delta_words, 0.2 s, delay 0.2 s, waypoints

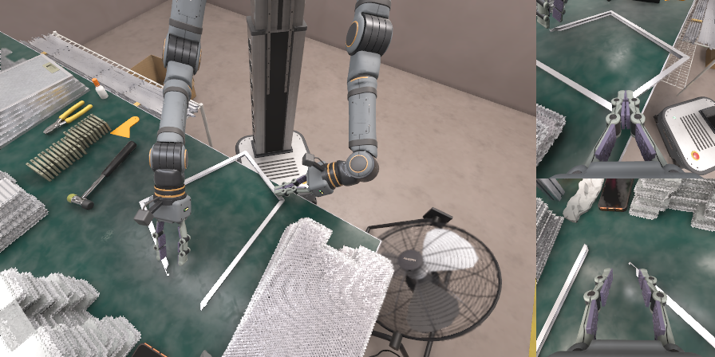R -217 628 208, -6 76 -64, -95 15 26, 44. L 45 648 396, -82 57 5, 6 0 100, 0. Camera 1436, 1 83 56, 100 -1 0

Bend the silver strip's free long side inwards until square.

R right 100 down 10 near 40 tipnear 4 cw 5 tipleft 6 L down 8 away 1 tipaway 0
